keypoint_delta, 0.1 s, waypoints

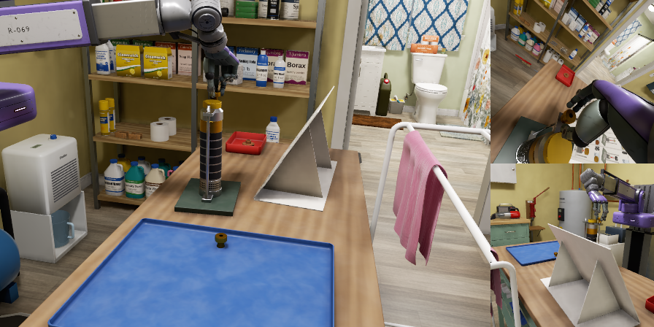R -68 217 1139, 0 100 0, 30 0 95, 32, tips 14 24 121, 24 71 122, 6 72 123, -8 31 78, -18 32 70. Base. Camera 503, 2 34 94, 100 -5 0

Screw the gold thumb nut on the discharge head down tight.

R500500500500501505498501495t501504501i500498500m500495500r500500500l500500500 B500500500
